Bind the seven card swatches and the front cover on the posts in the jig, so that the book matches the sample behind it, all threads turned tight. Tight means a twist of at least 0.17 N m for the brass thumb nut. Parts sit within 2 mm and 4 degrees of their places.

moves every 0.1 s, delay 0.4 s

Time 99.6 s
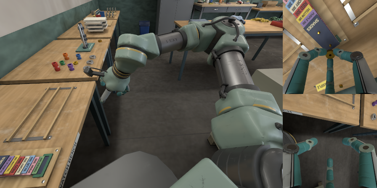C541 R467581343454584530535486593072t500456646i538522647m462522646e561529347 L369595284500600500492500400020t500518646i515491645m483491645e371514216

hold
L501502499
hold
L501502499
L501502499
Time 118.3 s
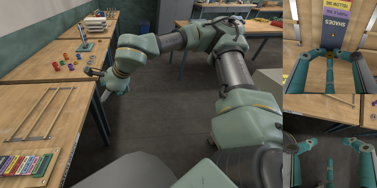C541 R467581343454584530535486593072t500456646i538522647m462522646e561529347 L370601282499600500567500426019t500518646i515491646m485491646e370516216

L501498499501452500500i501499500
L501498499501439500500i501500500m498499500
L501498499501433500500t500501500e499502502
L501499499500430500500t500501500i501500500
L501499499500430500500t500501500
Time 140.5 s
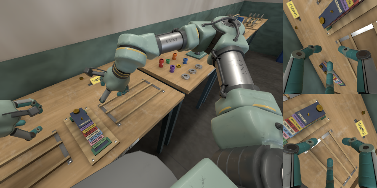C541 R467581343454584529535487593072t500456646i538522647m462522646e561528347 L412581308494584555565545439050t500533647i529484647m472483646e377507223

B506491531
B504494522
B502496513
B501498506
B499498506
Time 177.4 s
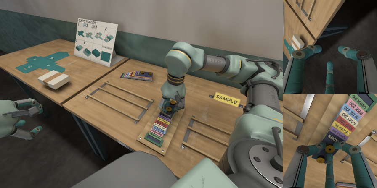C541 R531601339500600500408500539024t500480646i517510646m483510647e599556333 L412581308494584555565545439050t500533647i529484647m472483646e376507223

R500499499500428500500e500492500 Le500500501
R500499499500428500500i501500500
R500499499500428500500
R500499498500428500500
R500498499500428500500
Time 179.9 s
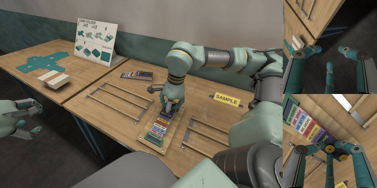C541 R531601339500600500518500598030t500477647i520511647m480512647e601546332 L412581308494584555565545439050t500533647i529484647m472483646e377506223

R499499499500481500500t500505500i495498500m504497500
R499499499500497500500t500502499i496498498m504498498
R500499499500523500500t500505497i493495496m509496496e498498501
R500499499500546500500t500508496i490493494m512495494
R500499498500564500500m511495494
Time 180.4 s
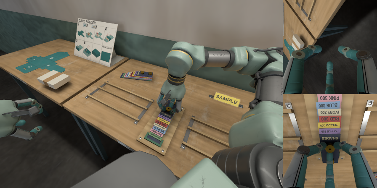C541 R531601339500600500449500586022t500482647i516510647m483509647e601545332 L412581308494584555565545439050t500533647i529484647m472483646e377506223

R500499498500571500500i490495495m509494495
R500499498500574500500
R499499499500575500500
R499499499500575500500
R499498499500575500500
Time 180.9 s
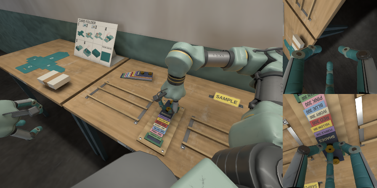C541 R531601339500600500495500600019t500483646i516508646m485509646e601545332 L412581308494584555565545439050t500533647i529484647m472483646e376507223

R500499499500575500500e499502501
R500499499500575500500
R500498499500575500500
R500499499500575500500
R500499499500575500500
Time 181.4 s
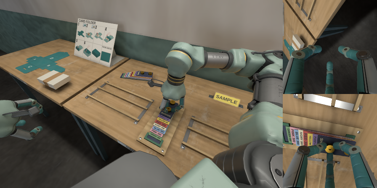C541 R531601339500600500588500547019t500482646i516508646m485509646e600548332 L412582308494584555565545439050t500533647i529484647m472483646e376507224

R500499499500575500500
R500499499500575500500
R500499499500575500500
R500499499500575500500i490496495m508493495e499502501
R500499499500575500500
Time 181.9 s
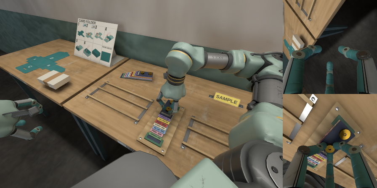C541 R531601339500600500585500447019t500482646i516508646m485509646e600549332 L412581308494584555565545439050t500533647i529484647m472483646e377506224

R500499499500575500500
R500499498500575500500
R500499498500575500500
R500499498500574500500
R500499499499575500500
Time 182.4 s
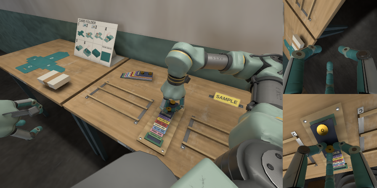C541 R531601339499600500508500400019t500482646i515509646m484508646e600551333 L412581308494584555565545439050t500533647i529484647m472483646e377506224

R500499499499575500500
R500499499500575500500
R500499498500575500500
R500499498500575500500e499503502
R500499498500571500500
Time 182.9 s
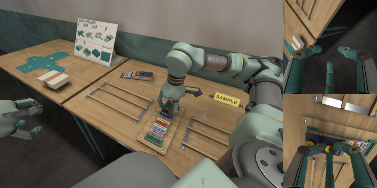C541 R531601339500600500413500451019t500482646i515509646m484508646e600554333 L412581308494584555565545439050t500533647i529484647m472483646e377506223

R500499499500552500500
hold
Ri492495496
hold
hold
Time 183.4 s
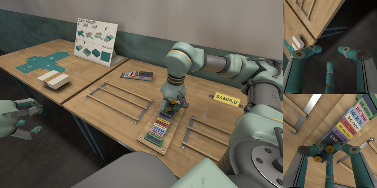C541 R531601339500600500411500545019t500483646i515509646m484508646e599555333 L412581308494584555565545439050t500533647i529484647m472483646e377506223

hold
R500499498500498501500t500504498i496497498m505497498
R500499498500496501500t500501500i499500500m501500500
R500498498500492500500t500498500i501501500m499501500
R500497498500486500500t500497500i502501500m498501500
R500497499500469500500t500496500i503501500m497501500
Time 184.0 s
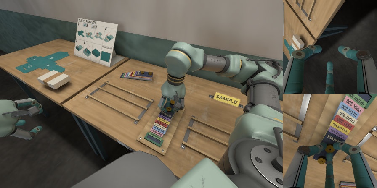C541 R531601339500600500415500553019t500483646i515509646m484508646e599555333 L412581308494584555565545439050t500533647i529484647m472483646e377506223

R500498499500451500500
R500498499501437500500m499501500
R500499499501431500500t500499500i501501500m499501500
R500498499501428500500t500499500i501501500m499501500
R500499499500428500500m499501500
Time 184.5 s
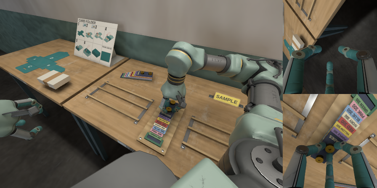C541 R531601339500600500403500526027t500478646i518511646m481510646e600555333 L412581308494584555565545439050t500533647i529484647m472483646e377506223

R499498499500428500500i501500500
R500499499500428500500m500501500
R500498499500428500500
R500499499501427500500e499492500 Le499501501
R500498499501427500500
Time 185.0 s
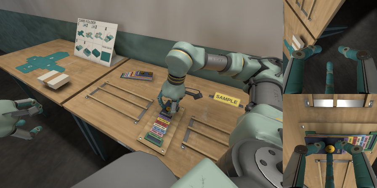C541 R531601339500600500424500434030t500477646i520512646m480511646e600553333 L412581308494584555565545439050t500533647i529484647m472483646e377506223

R500498498501428500500
R500499498500428500500
R500499499500428500500
R500499499500428500500
R500498499501428500500
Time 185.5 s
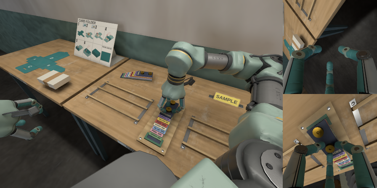C541 R531601339500600500515500401030t500477646i520511646m480511646e600550333 L412581308494584555565545439050t500533647i529484647m472483646e376507223

R500498499501427500500
R500498499501427500500
R500499499500428500500
R500499499500428500500e499494500
R500499499500428500500
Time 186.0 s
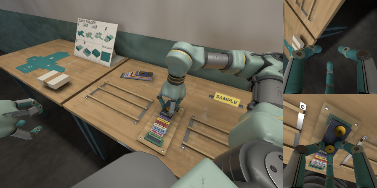C541 R531601339500600500591500459030t500477646i520511646m480511646e601549332 L412581308494584555565545439050t500533647i529484647m472483646e376507223

R500498499500428500500
R500498498501428500500
R500498499501427500500
R500499499500427500500
R500499499500428500500e498492500
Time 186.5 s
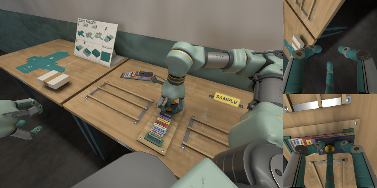C541 R531601339500600500583500555030t500477646i520511646m480511646e601547332 L412581308494584555565545439050t500533647i529484647m472483646e376507223

R499499499500428500500
R500499498500430500500t500504500i497498500m503498500
R500499499501444500500i496498500m504498500
R500499499500461500500t500504500i496498500m504498500
R500499499t500504500i496498500m504498500
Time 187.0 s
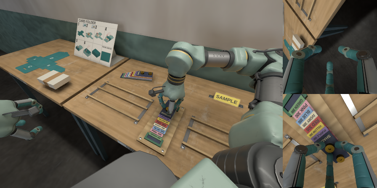C541 R531601339500600500498500600030t500477646i520511646m480511646e601545332 L412581308494584555565545439050t500533647i529484647m472483646e376507223

R500499499500497500500t500501499i498499499m502499499
R500499499500523500500t500504498i495496497m505497497
R500499499500547500500t500505497i494495496m507496496
R500499498500564500500
R500499498500571500500i493497497m505496497
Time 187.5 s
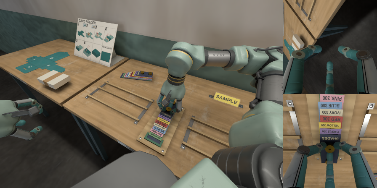C541 R531601339500600500449500586022t500481647i516510647m484509647e601544332 L412581308494584555565545439050t500533647i529484647m472483646e377507224

R500498498500574500500i493498497
R500498499500575500500t500505498i492497497m506494497
R500498499500575500500t500506498i491496496m507494496
R500498499500575500500t500507497i490495495m508493495e497503502
R500499499500575500500i490496495m508494496
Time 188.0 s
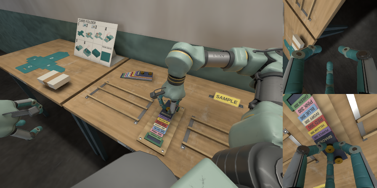C541 R531601339500600500525500597020t500482646i516509646m485510646e601546332 L412581308494584555565545439050t500533647i529484647m472483646e376507223

R500498499500575500500
R500498499500575500500
R500498499500575500500
R500498498500575500500
R500498498500575500500e497503502
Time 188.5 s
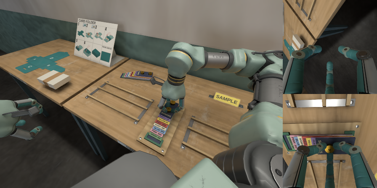C541 R531601339500600500596500527019t500482646i515509646m485509646e601548332 L412581308494584555565545439050t500533647i529484647m472483646e376507223

R500498498500575500500
R499498499500575500500
R499498499500575500500
R499498499500575500500i491496496m508493496
R500498499500575500500t500504499i494498498m504494498e498502501
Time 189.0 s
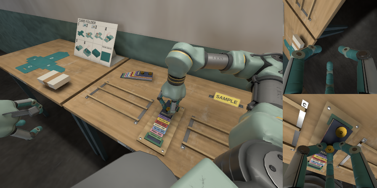C541 R531602339500600500572500431019t500482646i515509646m485509646e601550332 L412582308494584555565545439050t500533647i529484647m472483646e376507223

R500498499500575500500t500505498i493497497m505494497
R500498499500575500500t500504498i494498497m504495497
R500498499500575500500
R500498499500575500500t500505498i493497497m505495497
R500498499500575500500t500506498i492497497m507494497
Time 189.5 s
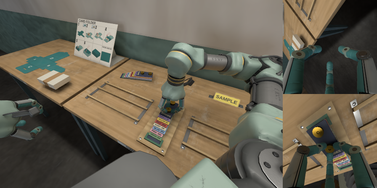C541 R531602339500600500487500401020t500482646i516509646m485509646e600552333 L412582308494584555565545439050t500533647i529484647m472483646e376507224

R500498499500574500500t500505498i494497497m506495497
R500498499500574500500
R500498499500575500500m505495497
R500498499500571500500e498504502
R500498498500552500500
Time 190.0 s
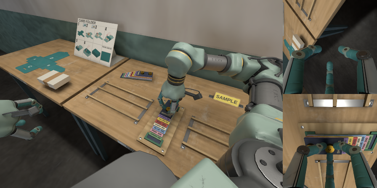C541 R531601339500600500408500461020t500482646i515509646m484509646e600553333 L412581308494584555565545439050t500533647i529484647m472483646e376507223

R500498498500530500500
hold
hold
hold
hold
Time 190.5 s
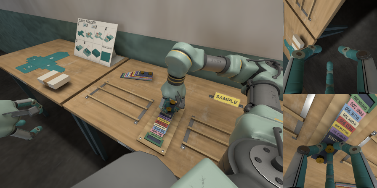C541 R531601339500600500414500551020t500482646i516509646m485509646e599556333 L412581308494584555565545439050t500533647i529484647m472483646e377507223

R500498499500498500500t500502499i497499499m502497499
R500498499500495500500t500499500i500499500m501500500
R500497499500491500500t500498500i501501500m499501500
R500497499500485500500t500497500i502501500m498502500
R500497499500469500500i502501500m498501500
R500498499500452500500
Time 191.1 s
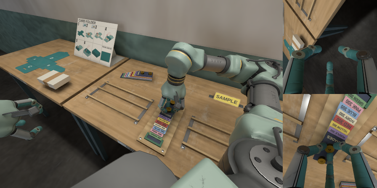C541 R531601339500600500415500553021t500482646i516509646m484509646e600556333 L412581308494584555565545439050t500533647i529484647m472483646e377507223

R499498499500439500500t500499500i502501500m498501500
R499498499500434500500t500499500m498501500
R500498498501431500500t500498500
R500499498501430500500
R500499498500430500500m499500500
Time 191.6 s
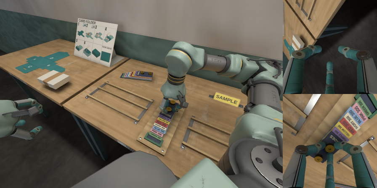C541 R531601339500600500403500526026t500479646i518511646m482511646e600555333 L412581308494584555565545439050t500533647i529484647m472483646e376507223

R500499499500430500500i501500500
R500498499500430500500e500492499
R500498499500430500500
R500498499501430500500
R500499499500430500500
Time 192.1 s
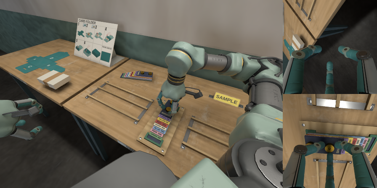C541 R531601339500600500429500430030t500477646i520511646m480512646e600553333 L412581308494584555565545439050t500533647i529484647m472483646e376507224

R500499499500430500500
R500499499500430500500
R500498499501430500500
R500498499501430500500
R500499498500430500500
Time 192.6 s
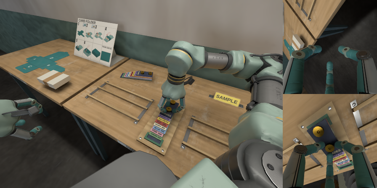C541 R531601339500600500518500402031t500476646i520511646m480512646e600550333 L412581308494584555565545439050t500533647i529484647m472483646e377506223

R500499499500430500500
R500499499500430500500e499493500
R500498499500430500500
R500498499500430500500
R500499499500430500500
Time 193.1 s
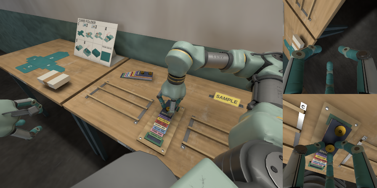C541 R531601339500600500591500459031t500476646i520511646m480512646e600549332 L412581308494584555565545439050t500533647i529484647m472483646e377506223

R500499499500430500500
R500498499501430500500
R500498499501430500500
R500499498500430500500
R500499498500430500500
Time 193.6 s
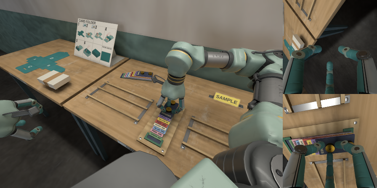C541 R531601339500600500585500553031t500476646i520511646m480512646e601547332 L412582308494584555565545439050t500533647i529484647m472483646e376507224

R500499499500433500500t500503500i497499500m503498500e498493500
R500499499500446500500t500510500i491495500m509495500
R500500499500462500500t500503499i495497498m506497498
Rt500501500i499499500m502499500
R500500499500497500500t500504498i494496497m507497497
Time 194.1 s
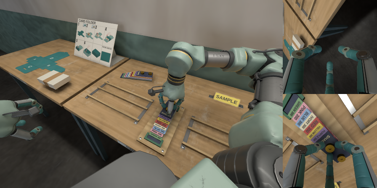C541 R531601339500600500505500600031t500477646i520511646m480512646e601546332 L412582308494584555565545439050t500533647i529484647m472483646e376507224

R500500499500521500500t500512496i485491493m515492493
R500499499500543500500t500516493i480489489m520489488
R500499499500558500500
R500499499500565500500i480491489m520488488
R500499499500568500500
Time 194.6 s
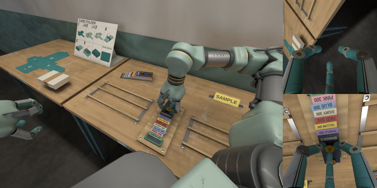C541 R531601339500600500466500594020t500482646i516509646m484508646e601545332 L412582308494584555565545439050t500533647i529484647m472483646e376507224

R500499499500569500500t500515492i479491488m520487487
R500499498500569500500
R500499498500568500500i478491487m521487487
R500499498500568500500t500516492i478490487m521487486e499501501
R500499498500569500500i477490487m522486486
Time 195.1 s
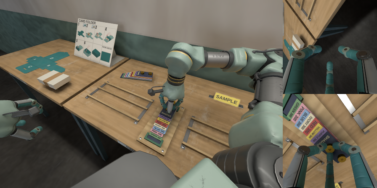C541 R531602339500600500544500590018t500483646i515508646m485509646e601547332 L412582308494584555565545439050t500533647i529484647m472483646e376507224

R500499498500569500500
R500499498500569500500
R500499499500568500500
R500499498500568500500
R500499498500569500500
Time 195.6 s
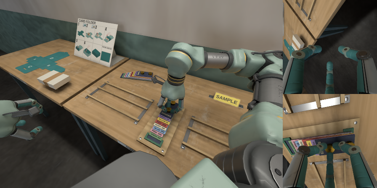C541 R531602339500600500599500516018t500484646i515508646m485509646e601548332 L412582308494584555565545439050t500533647i529484647m472483646e377507223

R500499498500569500500
R500499499500569500500i477492487m521486487
R500499499500568500500
R500499499500569500500e498502501
R499499499500565500500
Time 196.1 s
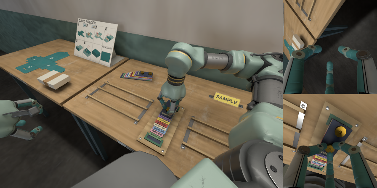C541 R531602339500600500570500429018t500483646i515508646m485509646e600550332 L412582308494584555565545439050t500533647i529484647m472483646e376507223

R499499499500548500500
hold
hold
hold
hold
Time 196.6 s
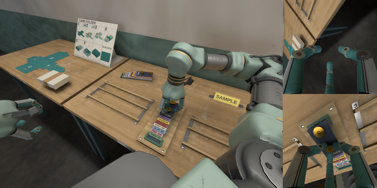C541 R531601339500600500485500401018t500483646i515508646m485509646e600551333 L412581308494584555565545439050t500533647i529484647m472483646e376507224

Ri476492486m520485486
R500499499501511500500
R500499499500531500500
R500499499500549500500
R500499499500560500500
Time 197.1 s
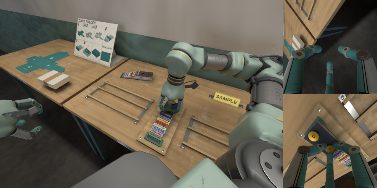C541 R531601339500600500470500405018t500483646i515508646m485509646e600551333 L412581308494584555565545439050t500533647i529484647m472483646e376507224

R499499499500564499500
R499499499500566499500
R500499499500566500500i476493486
R500499499500567500500
R500499499500566500500e499502502
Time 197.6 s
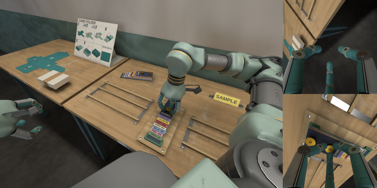C541 R531601339499600500427500432018t500484646i515508646m485509646e600553333 L412581308494584555565545439050t500533647i529484647m472483646e376507224

R500498499500567500500
R500498498500556500500m517482487
R500498498500536500500
R500498498500518500500i476492486m516480487
hold
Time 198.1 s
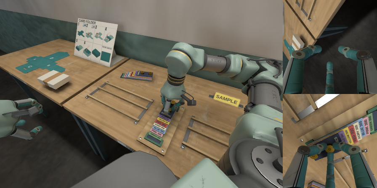C541 R531601339500600500401500516017t500483646i514509646m487510646e600555333 L412581308494584555565545439050t500533647i529484647m472483646e377507224

hold
hold
R500499498500499500500t500513494i482493491m514488491
R500498498500496500500t500504498i493498497m504494497
R500497498500492500500t500499500i501500500m499500500
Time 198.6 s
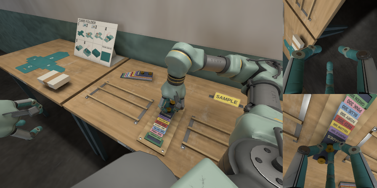C541 R531601339500600500415500553017t500483646i514509646m488511646e600555333 L412581308494584555565545439050t500533647i529484647m472483646e377506223

R500497498500487500500t500498500i502501500m498500500
R500497499500475500500t500497500i502501500m497501500
R500497499501463500500t500497500i502501500
R500498499501454500500
R500499499500452500500t500503500i497498500m501496500
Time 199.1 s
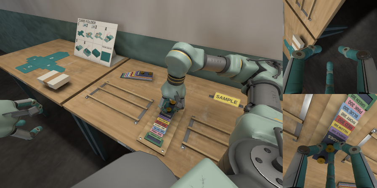C541 R531601339500600500412500547022t500481646i516510646m486512646e600555333 L412581308494584555565545439050t500533647i529484647m472483646e377506223

R500499499500459500500
R500500499500470500500i497497500m502496500
R500501499500484500500t500499500i500499500m500499500
R500501499500498500500t500506497i492494495m509495495
R500500499500521500500t500513494i483490490m518491490
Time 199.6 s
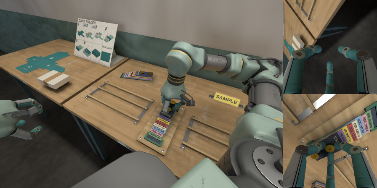C541 R531601339500600500400500492022t500481646i516510647m484510646e600554333 L412581308494584555565545439050t500533647i529484647m472483646e376507223

R500499499500543500500t500517491i478487486m522487486
R500499498500559500500t500511495i485491492m515491492
R500499498500563500500t500511495i482493491
R500499498500547500500t500513494i478494489m513487491
R500499499500527500500t500511495i480499491m510485492
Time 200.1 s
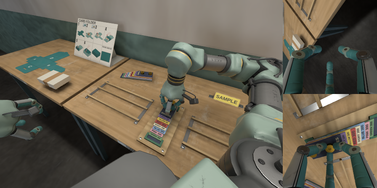C541 R531601339500600500400500498018t500483645i516508646m486509645e600554333 L412581308494584555565545439050t500533647i529484647m472483646e377507223

Rt500513494i478500490m511482490
Rt500514492i476499488m513479488
Rt500515492i474499487m514478487
Ri474500487m513478487
R500498499500499500500t500508497i487497495m509491495
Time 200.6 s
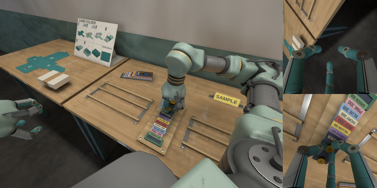C541 R531602339500600500415500553018t500483645i516503645m489513645e600556333 L412581308494584555565545439050t500533647i529484647m472483646e377507224

R500498499500497500500t500500501i500499500m501500500
R500498499500494500500t500498500i502501500m499501500
R500498499500492500500t500498500i502502500m498501500
R500496499501491500500t500500499i499500499m500499499
R500493499501489500500t500500499i500501500m499500500
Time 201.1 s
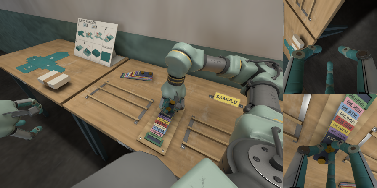C541 R531601339500600500415500552019t500483646i517503646m488513646e599556333 L412581308494584555565545439050t500533647i529484647m472483646e377507224

R500490499501484500500t500494500i505506500m493501500
R500489499500477500500t500492501i505508501m491501501
R501489500500467500500i504507501m492500501e499491500 Le500501502
R503490503500458500500i502505501e500491499
R505492507500450500500m497499500e502490497
